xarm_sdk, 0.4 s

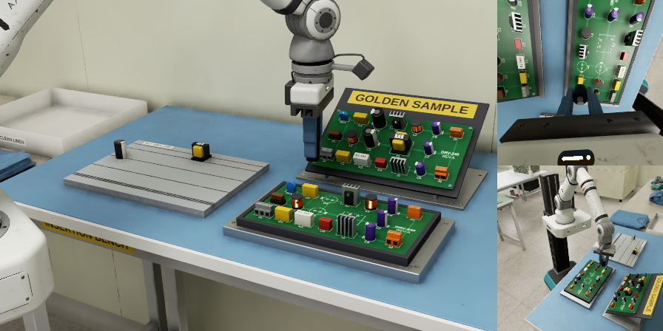R 646 -78 125, -1 0 -100, -82 -58 1, 24. Base. Camera -53 -915 553, 51 77 -39, 82 -57 -5
arm.set_servo_cartesian([645.5, -78.1, 124.8, 179.6, 0.5, -54.8])
arm.set_gripper_position(182)
base.move(0.0, 0.0, 0.0)

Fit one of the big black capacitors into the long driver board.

arm.set_servo_cartesian([656.6, -108.6, 84.8, 179.8, 0.1, -66.3])
arm.set_gripper_position(2)
base.move(-0.3, 0.0, 0.0)
